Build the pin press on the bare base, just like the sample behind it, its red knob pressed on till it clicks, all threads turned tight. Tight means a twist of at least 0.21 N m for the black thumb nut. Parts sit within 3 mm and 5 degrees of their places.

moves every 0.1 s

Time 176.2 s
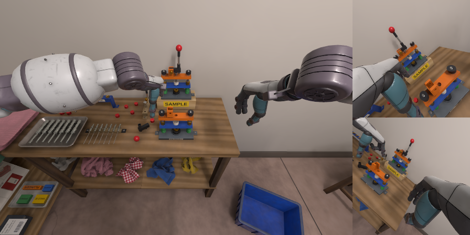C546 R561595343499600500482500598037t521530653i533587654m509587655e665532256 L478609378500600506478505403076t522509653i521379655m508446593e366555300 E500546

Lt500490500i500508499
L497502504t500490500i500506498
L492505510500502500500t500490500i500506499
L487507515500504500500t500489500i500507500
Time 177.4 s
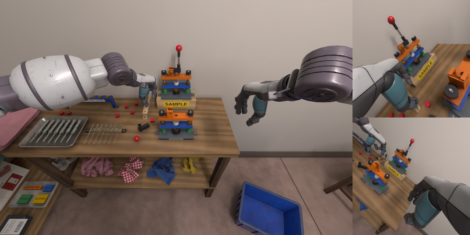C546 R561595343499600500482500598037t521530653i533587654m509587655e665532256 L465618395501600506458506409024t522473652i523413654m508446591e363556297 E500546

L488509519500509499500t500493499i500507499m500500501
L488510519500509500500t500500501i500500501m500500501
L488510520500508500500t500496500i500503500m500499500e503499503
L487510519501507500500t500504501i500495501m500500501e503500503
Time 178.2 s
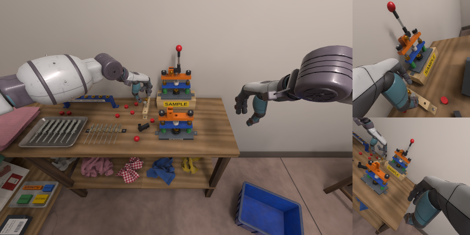C546 R561595343499600500482499598037t521530653i533587654m509587655e665532256 L455626411502600506440506420026t521474653i522410655m508446593e366558300 E500546

L488512518500505500500
L490514515501504500500
L494516509
L498514503
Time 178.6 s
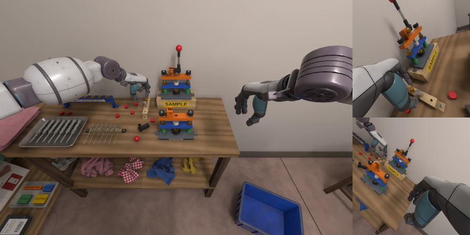C546 R561595343499600500482500598037t521530653i533587654m509587655e665532256 L451631416502600506436506424026t521474653i522410655m509446593e368561301 E500546

L499507501
hold
hold
L504507499t500498500i500502500
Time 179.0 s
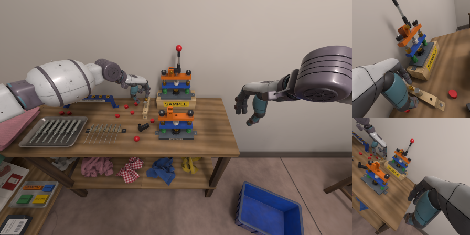C546 R561595343499600500482500598037t521530653i533587654m509587655e665532256 L451633417502600506436506424026t521474653i522410655m509446593e369562302 E500546

L507514498499499499500t500495500i501505500e503503502
L507517498i501505500
L503513499t500496500i501505500
L501507499t500496500i500505500
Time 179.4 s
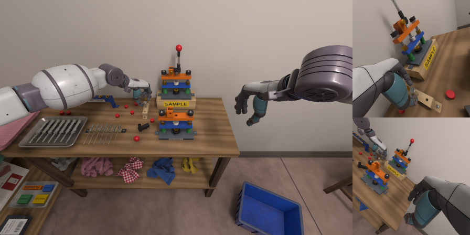C546 R561595343499600500482500598037t521530653i533587654m509587655e665532256 L453638416503600505436506423018t522469653i523415655m509446593e370564302 E500546

Li500505500
Lt500496500i500505500
Lt500496500i501505500
Lt500496500i501505500
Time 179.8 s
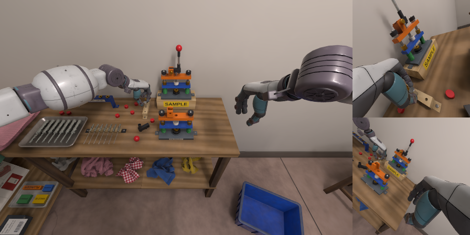C546 R561595343499600500482500598037t521530653i533587654m509587655e665532256 L453639416503600505436506423010t522464653i524422655m509446593e370564302 E500546

Lt500496500i501505500
Lt499496500i500505500
Lt500499500i499500500
Lt500496499i500505499m500500499
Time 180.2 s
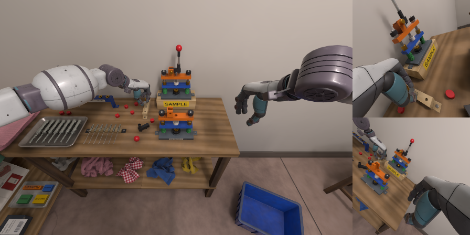C546 R561595343499600500482500598037t521530653i533587654m509587655e665532256 L453639416503600505436506423006t521462653i524424655m509446593e370564302 E500546

Lt501491498i502510497m500500496
Lt501488496i502513495
Li502512496m500500496
Lt501486496i502513496m500500496
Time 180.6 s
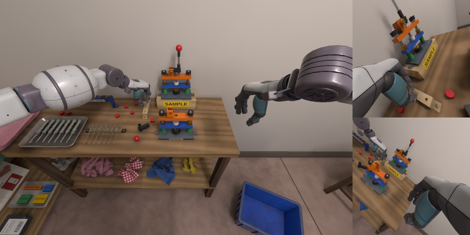C546 R561595343499600500482500598037t521530653i533587654m509587655e665532256 L453639416503600505436506423004t521461653i524426654m509446588e370564302 E500546

Lm500500496
Lm500500496
L500496500
L500490500t502487497m500500496
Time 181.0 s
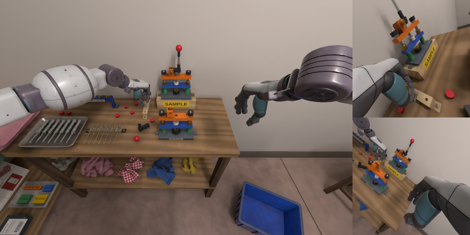C546 R561595343499600500482500598037t521530653i533587654m509587655e665532256 L453638416503600505436506423004t521460653i524426655m509446584e370564302 E500546

L500482500
L500478500m500500496
L501469497500498501500
L504456493500495501500m500499498e491477497
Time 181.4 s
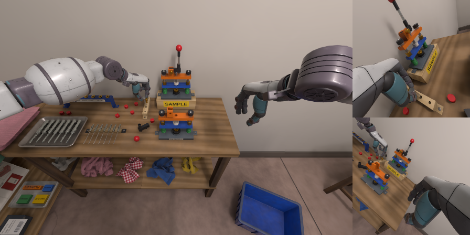C546 R561595343499600500482500598037t521530653i533587654m509587655e665532256 L453628415502600506438506422004t521460653i524426655m509445579e369561302 E500546

L511446485500492500500e489471496
L520444476500490500500e490473495
L529447469500488500500e494476498
L537451467500486500500e500477503
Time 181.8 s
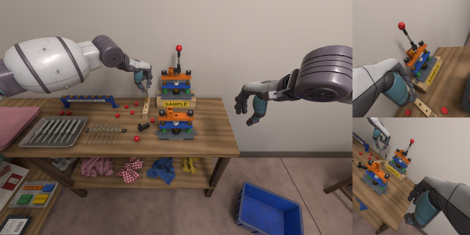C546 R561595343499600500482500598037t521530653i533587654m509587655e665532256 L462606406502600507450507413005t521460653i524426655m509445579e365550300 E500546

L543457466499485500500
L547459468499484500500
L551463469499484501500
L552466469499484501500e533482527
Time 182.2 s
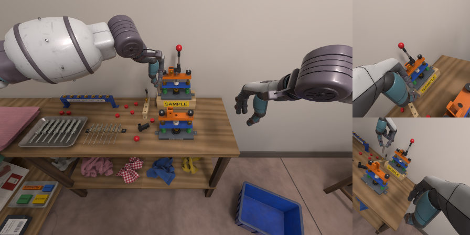C546 R561595343499600500482500598037t521530653i533587654m509587655e665532256 L481590393501600507471507405005t521460653i524426655m509445579e370543305 E500546

L552471467499485501500e535481527
L548477466499486501500e535483525
L538490467499489501500e530491520
L524504470500491501500e520499513
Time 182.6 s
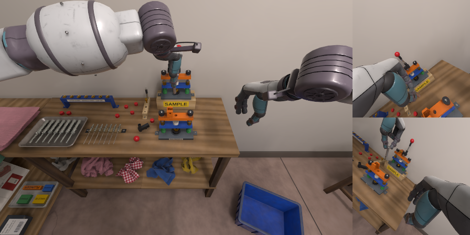C546 R561595343499600500482500598037t521530653i533587654m509587655e665532256 L498582380500600507488507401005t521460653i524426655m509445579e383537315 E500546

L510523475499492500500e510509506
L500541480499492500500e503519502
L496548487499493500500e501524500
L497545493499495501500e503523501
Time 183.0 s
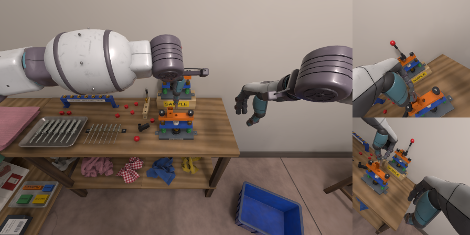C546 R561595343499600500482500598037t521530653i533587654m509587655e665532256 L499598372499600506499506400005t521460653i524426655m509445579e386543316 E500546

L499528498e501514500
L500514499500499500500
hold
hold
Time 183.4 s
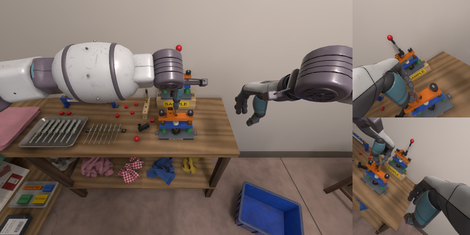C546 R561595343499600500482500598037t521530653i533587654m509587655e665532256 L499603372499600506500506400005t521460653i524426655m509445579e386548316 E500546

hold
hold
hold
L500504501498500500500
L500507501497500500500
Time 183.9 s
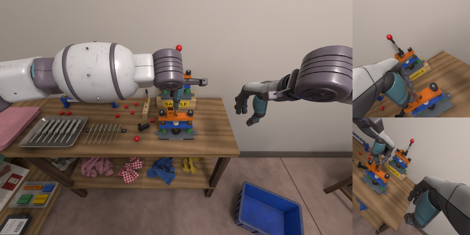C546 R561595343499600500482500598037t521530653i533587654m509587655e665532256 L499604372499600504500504400005t521460653i524426655m509445579e386548316 E500546

L500509501497500500500
L500510501
L500517500499500499500
L500523500500500498500e497512497
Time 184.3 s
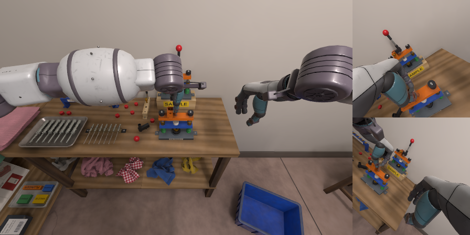C546 R561595343499600500482500598037t521530653i533587654m509587655e665532256 L499610372500600502500502400005t521460653i524426655m509445579e386551316 E500546

L500524500500500497500e498512497
L499519500
L500511500
hold
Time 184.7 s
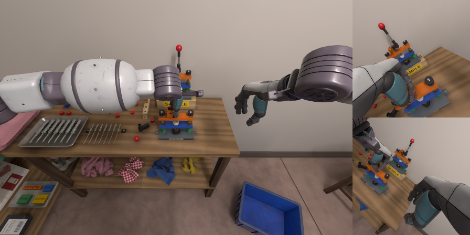C546 R561595343499600500482500598037t521530653i533587654m509587655e665532256 L499616372502600502500502400005t521460653i524426655m509445579e385554315 E500546

L500501500
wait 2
L500502500t501493498i501506498
Lt500499500i500500501
Lt500501500i500499500
hold
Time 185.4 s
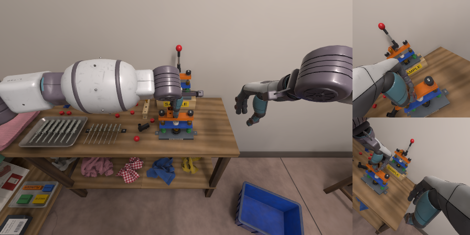C546 R561595343499600500482500598037t521530653i533587654m509587655e665532256 L499616372502600502500502400007t521461653i524424656m509445579e385555315 E500546

Lt500501500i500500499
Lt500501500i500499500
Lt500505500i499495500m500500501
L500498500t501507500i499492500m500500502
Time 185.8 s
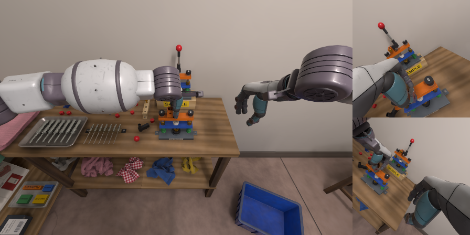C546 R561595343499600500482500598037t521530653i533587654m509587655e665532256 L499617372502600502500502400010t521464653i524423655m509444579e385555315 E500546

L500488500500499500500t500504500i499494500m500501509
L501477500501498500500t500501500m500501506
L502472502501496500500t500499500m500503506e506484505
L502475503500494500500m500502505
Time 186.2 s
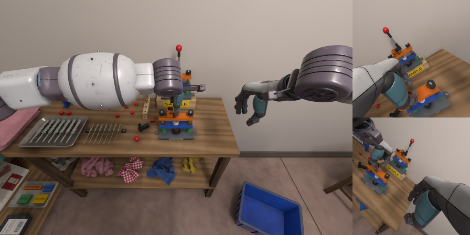C546 R561595343499600500482500598037t521530653i533587654m509587655e665532256 L499610372502600503503503400016t521468653i523417655m509446587e386552316 E500546

L495486503500494500500t500499500m500501504
L487498501500494501500
L481507499500495501500m500499502
L481511498500496500500m500499502
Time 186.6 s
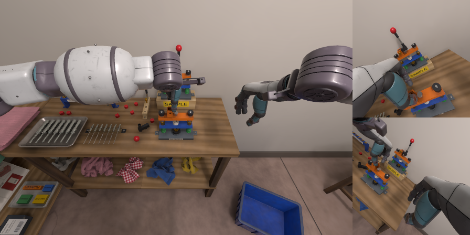C546 R561595343499600500482500598037t521530653i533587654m509587655e665532256 L495607373501600503511503401015t522467653i523417655m509447591e385550315 E500546

L487509498m500499502
L495504499m500499501
hold
hold
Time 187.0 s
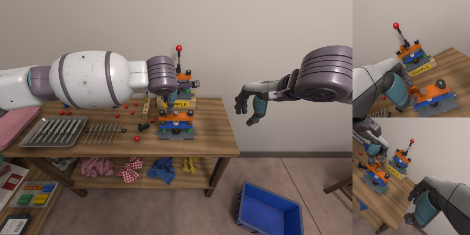C546 R561595343499600500482499598037t521530653i533587654m509587655e665532256 L492609373502600503513503401016t522468654i523417655m509446592e382552314 E500546

L500501500
Lt500501500i500498500m500499501
Lt500510502i500487502m499498511
Lt500526502i504471502m498483540
